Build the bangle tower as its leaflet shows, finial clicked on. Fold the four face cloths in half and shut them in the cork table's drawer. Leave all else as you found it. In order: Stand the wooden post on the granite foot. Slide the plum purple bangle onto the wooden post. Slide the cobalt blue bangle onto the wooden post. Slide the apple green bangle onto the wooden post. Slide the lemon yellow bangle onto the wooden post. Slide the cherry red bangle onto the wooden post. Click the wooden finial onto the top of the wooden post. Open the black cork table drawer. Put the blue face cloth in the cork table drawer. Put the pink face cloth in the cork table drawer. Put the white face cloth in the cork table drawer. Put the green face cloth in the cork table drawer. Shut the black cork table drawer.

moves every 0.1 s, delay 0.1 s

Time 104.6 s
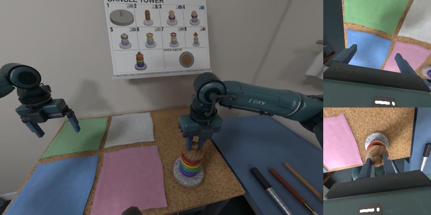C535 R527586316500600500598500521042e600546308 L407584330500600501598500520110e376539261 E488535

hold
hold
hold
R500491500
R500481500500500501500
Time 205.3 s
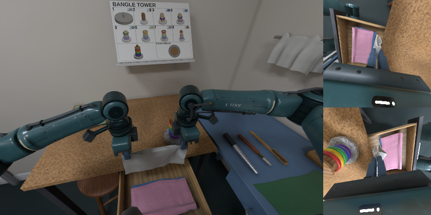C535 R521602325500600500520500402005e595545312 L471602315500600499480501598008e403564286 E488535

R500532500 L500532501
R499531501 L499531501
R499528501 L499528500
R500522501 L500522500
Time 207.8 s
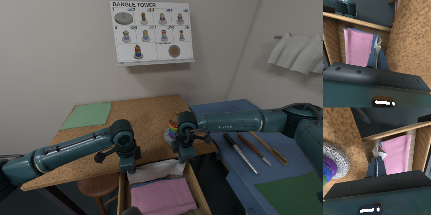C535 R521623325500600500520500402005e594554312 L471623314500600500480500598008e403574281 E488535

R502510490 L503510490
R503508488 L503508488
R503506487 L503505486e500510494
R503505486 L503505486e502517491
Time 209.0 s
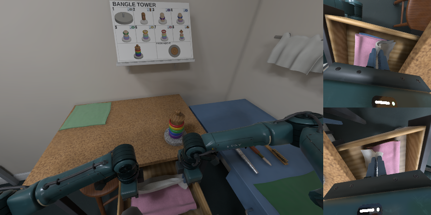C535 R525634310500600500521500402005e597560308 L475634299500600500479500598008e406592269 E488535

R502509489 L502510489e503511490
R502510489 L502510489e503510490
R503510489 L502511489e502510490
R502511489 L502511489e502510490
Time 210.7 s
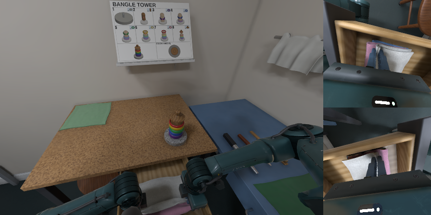C535 R527646298500600500521500402005e598567305 L477646287500600500479500598008e408601259 E488535

hold
hold
hold
hold
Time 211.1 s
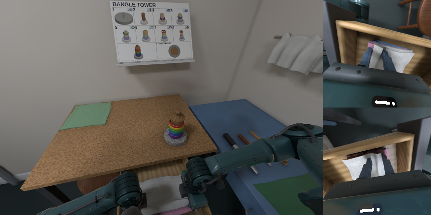C535 R527646298500600500521500402032e598567305 L477646287500600500479500598032e408601259 E488535

R501495498 L501495498
R501490496 L501489496e502504496
R501483496 L501482497500500499500e504505496
R500479499 L500478499e505503500
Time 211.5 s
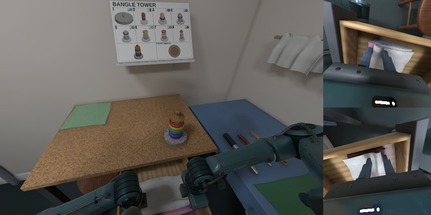C535 R528643297500600500521500402032e599565305 L477643286500600500479500598032e409602258 E488535

R499478506501500499500 L499477506
R498479512 L498479512
R497481516 L497481516
R496483518 L496483518
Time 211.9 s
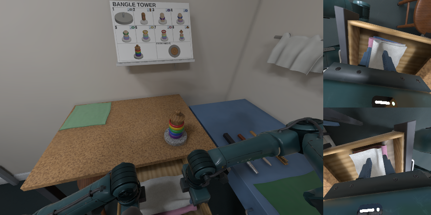C535 R527633300500600501521500402032e599560307 L477633289501600500479500598032e410601262 E488535

R495484519 L495484519
R495484520 L495484520
R496485520 L496484520
R496486518 L496486518
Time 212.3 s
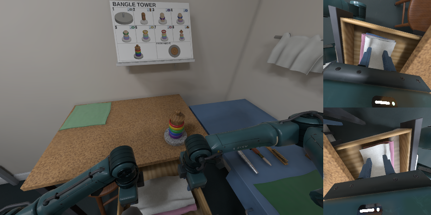C535 R525626308500600500521500402032e598557308 L475626297501600500479500598032e411597267 E488535

R497491512 L497491511
L499497504
hold
hold
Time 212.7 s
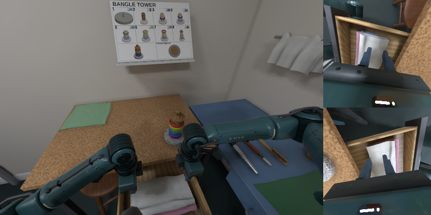C535 R524623312500600500521500402032e598555309 L474623301501600500479500598032e412596269 E488535

L500500500
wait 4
L494496506500501501504
L487491513500503502512e488483510
R500501500 L479486521500506502500e478467517
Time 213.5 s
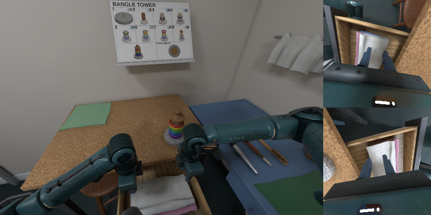C535 R524623312500600500521500402032e598555309 L472622303500600500480500598041e410593271 E488535

L474482527500507503507e474456520
L471482530500509504500e475453518
L469484531501511504508e480458513
L468488532502513505500e485469507
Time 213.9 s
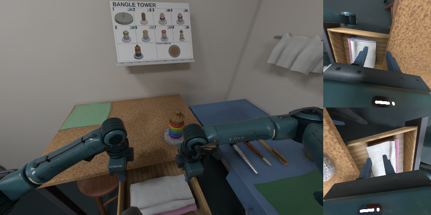C535 R524624312500600500521500402032e598556309 L461615314494600501493499600055e400575278 E488535

R500499500 L468491532503514506506
L469494532504516507500
L469495531504516507505
L470496530504516507500
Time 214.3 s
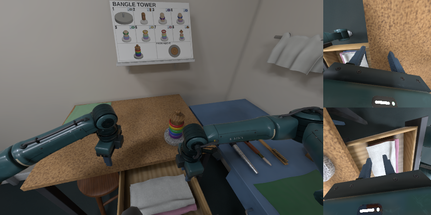C535 R524623312500600500521500402032e598555309 L448611328486599508515494599069e396567279 E488535

L471497530505516507506
L472498530505516507500
L472497529505516507505
L473498528505516506500e493489498
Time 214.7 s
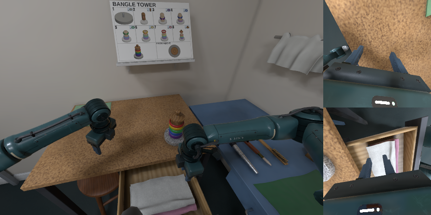C535 R524623312500600500521500402032e598555309 L436610341479596518538491592080e393563278 E488535

L473499528505516506505
L473498529505516507500
L474498529505516507505
L474498529505516507500
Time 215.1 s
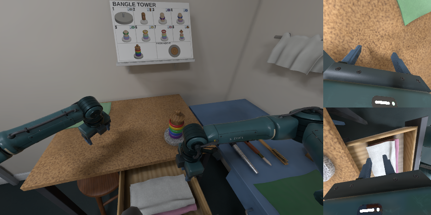C535 R524623312500600500521500402032e598555309 L424609353475592530559490580090e391560277 E488535

L474500528504516507505
L474500528505516506500
L474500528505517506505
L474500528505517507500e498496499
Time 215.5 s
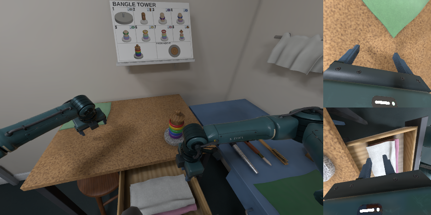C535 R524623312500600500521500402032e598555309 L413609366476587542577491563100e390559276 E488535

L475501529505516507505e500495501
L476502529505516506500
L476505529505516506504
L477509529506516506500
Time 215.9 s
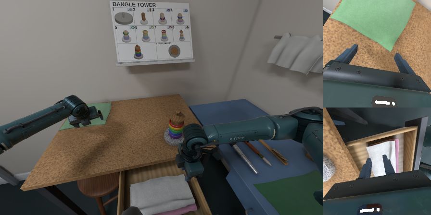C535 R524623312500600500521500402032e598556309 L402610378479582553591496542110e391559277 E488535

L479514528506515505500
L484518523505512503500
L491522517504508502500
L496519511503505501500
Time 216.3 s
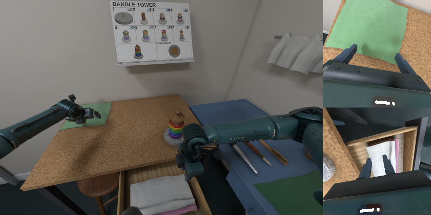C535 R524623312500600500521500402032e598556309 L394616389485576563597500523110e396563280 E488535

L498514507502503500500
L499507504
hold
hold
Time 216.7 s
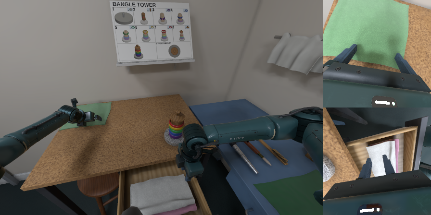C535 R524623312500600500521500402032e598555309 L393621392487575565598500519110e399565282 E488535

hold
hold
L500502501
L500504503
L500504502
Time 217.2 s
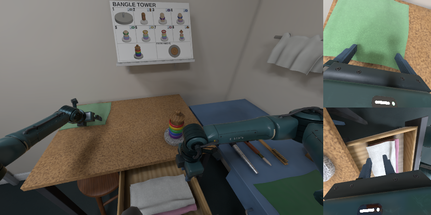C535 R524623312500600500521500402032e598556309 L393622392487574565598500519110e400565282 E488535

L499504501
L499503500
L500504500
L500504500500500500500
